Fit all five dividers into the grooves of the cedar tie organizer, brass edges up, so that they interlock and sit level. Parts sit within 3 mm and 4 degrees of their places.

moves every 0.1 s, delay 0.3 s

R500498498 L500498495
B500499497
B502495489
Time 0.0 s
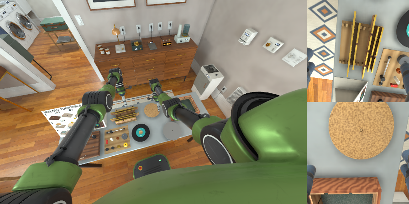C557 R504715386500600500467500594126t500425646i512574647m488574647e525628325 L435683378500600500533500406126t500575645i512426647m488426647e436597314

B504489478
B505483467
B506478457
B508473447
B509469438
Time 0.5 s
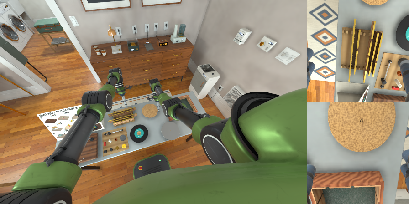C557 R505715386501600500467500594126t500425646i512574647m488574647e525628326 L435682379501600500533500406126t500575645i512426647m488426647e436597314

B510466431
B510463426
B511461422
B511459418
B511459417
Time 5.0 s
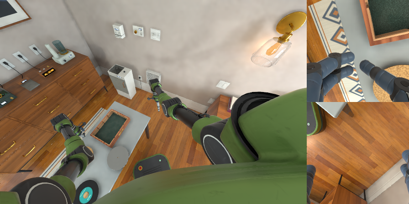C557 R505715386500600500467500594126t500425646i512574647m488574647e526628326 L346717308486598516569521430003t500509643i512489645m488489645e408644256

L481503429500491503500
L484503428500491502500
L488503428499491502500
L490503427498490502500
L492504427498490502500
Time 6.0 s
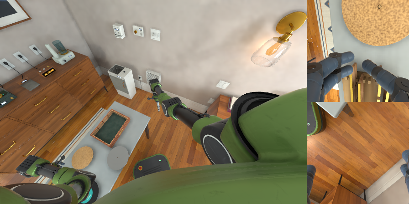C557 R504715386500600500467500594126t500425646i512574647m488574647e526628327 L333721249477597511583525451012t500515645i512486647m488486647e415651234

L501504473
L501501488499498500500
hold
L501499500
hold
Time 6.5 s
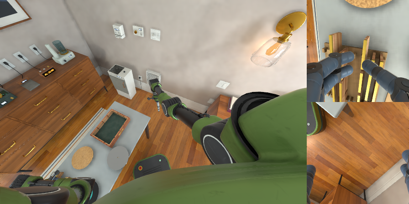C557 R504715386500600500467500594126t500425646i512574647m488574647e525628327 L333724229477597507588524458012t500515645i512486647m488486647e416652229

hold
hold
L502498499
hold
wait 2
L501506499501500497500
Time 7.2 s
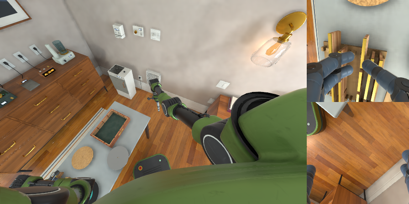C557 R504715386500600500467500594126t500425646i512574647m488574647e525628327 L333724229477597506588524459012t500515645i512486647m488486647e416652229

L501513499501500494500
L500523500501500493500
L500528500500500495500t500496500i500504500m500504500
L500528500500500497500t500495500i500505500m500505500
L501522500t500495500i500505500m500505500
L501512500t500495500i500506500m500506500
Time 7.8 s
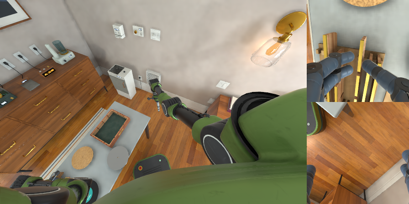C557 R504715386500600500467500594126t500425646i512574647m488574647e525628327 L333728229482598507589519459012t500515645i512486647m488486647e412650229

Lt500499500i500501500m500501500
Lt500491496i500507497m500507497
Lt500483491i500513493m500513493
Lt500478487i500518491m500518491
L501499499
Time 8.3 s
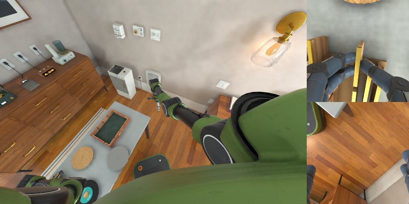C557 R505715386500600500467500594126t500425646i512574647m488574647e525628327 L333736229485599507590517459003t500511646i512490647m488490647e407648229

Li500518491m500518491
L501496499t500480489
L501484499500500502500
L501470499500500504500
L502458499501500510500
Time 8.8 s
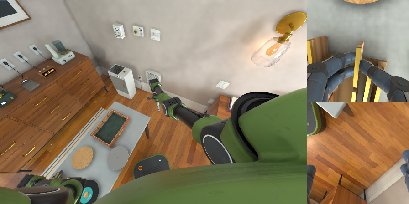C557 R505715386500600500467500594126t500425646i512574647m488574647e526628327 L333737229485599507590517459000t500508644i512491646m488491646e407648229

L503451499501500515500
L505451500501500520500
L507452503501500521500
L513455513502500520500
L520457525504501517500
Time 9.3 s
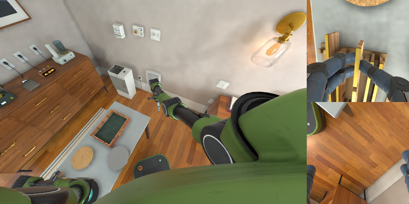C557 R505715386500600500467500594126t500425646i512574647m488574647e526628327 L334722229473596508587528459000t500508644i512491646m488491646e422653228

L530467540505501512500
L537477551506501507500
L542488557507501503500
L544494559507502500500
L544499559508502499500
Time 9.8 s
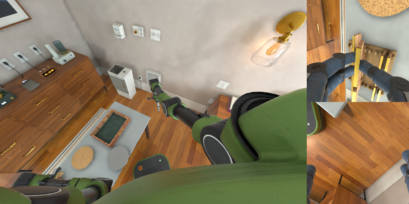C557 R504715386500600500467500594126t500425646i512574647m488574647e525628327 L340704239450586512577550460000t500508644i512491646m488491646e442656228

L544500560508502497500
L543500560508502496500
L543500560507502496500
L543500560507503495500
L543500561507503494500
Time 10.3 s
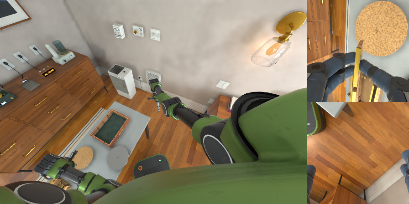C557 R504715386500600500467500594126t500425646i512574647m488574647e525628327 L358702265450584521576554464000t500508644i512491646m488491646e451655223

L543500561506503494500
L543500561505502493500
L543500561504502493500
L543500561503502492500
L543500561502502492500
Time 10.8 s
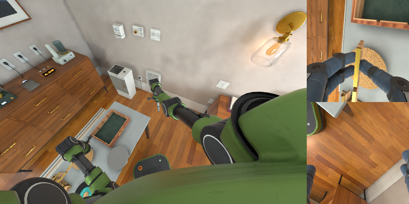C557 R504715386500600500467500594126t500425646i512574647m488574647e525628327 L375702289456585529578552466000t500508644i512491646m488491646e450655221

L543500561501502492500
L544499561499502492500
L544499562498501492500
L544500562496501492500
L542503561494501493500
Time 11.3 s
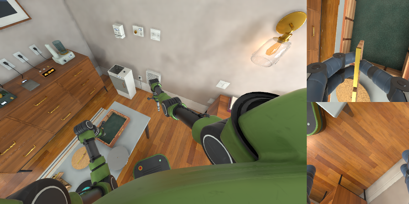C557 R504715386500600500467500594126t500425646i512574647m488574647e525628327 L395702318467588533583544466000t500508644i512491646m488491646e440655232

L539508557489501493500
L535515552486501493500
L528525542483501493500
L522533532483500494500
L514536520486500496500
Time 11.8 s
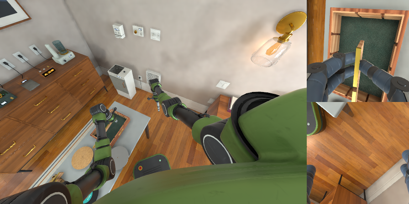C557 R504715386500600500467500594126t500425646i512574647m488574647e525628326 L411704342475593527586534462000t500508644i512491646m488491646e435652251

L508533510490500497500
L503521502
L501509499
L500501498t500481490m500519490
hold
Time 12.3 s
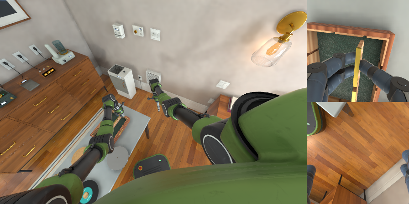C557 R504715386500600500467500594126t500425646i512574647m488574647e525628325 L420718355483598504588517456000t500508644i512491646m488491646e432640277

hold
hold
hold
hold
L500499498
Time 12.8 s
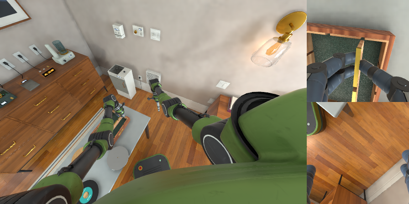C557 R504715386500600500467500594126t500425646i512574647m488574647e525628326 L420720355484599503588516456000t500508644i512491646m488491646e431639280

hold
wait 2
L500500499499500500500
L499501500498500501500
L499502500496499502500
L499503500
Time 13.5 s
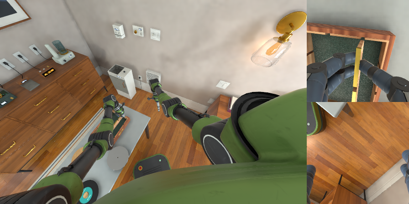C557 R504715386500600500467500594126t500425646i512574647m488574647e525628326 L420720355484599503588516456000t500508644i512492646m488491646e431639279

L500504500
L500506499
L500506499
L500506498
L500506498
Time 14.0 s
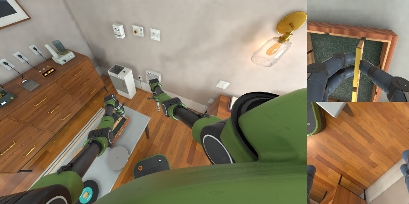C557 R504715386500600500467500594126t500425646i512574647m488574647e525628326 L420722355482598499588516456000t500508644i512492646m488491646e431636283

L500505498
L500505499
L501503500
L501502500501500499500
L501501499502500499500
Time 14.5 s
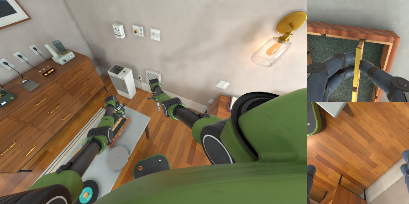C557 R504715386500600500467500594126t500425646i512574647m488574647e525628326 L420725356482598499588516456000t500508644i512492646m488491646e431635285

L500500498503500499500
L500500497503500499500
L500500497503500499500
L500502497
L499504497
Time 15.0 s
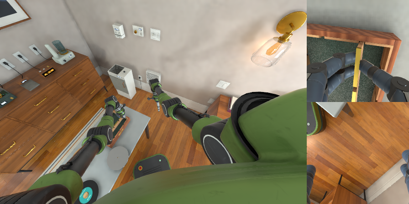C557 R504715386500600500467500594126t500425646i512574647m488574647e525628326 L420727356483599501589515456000t500508644i512492646m488492646e430635285

L499505498
L499505498
L500505498
L500505498
L500506498
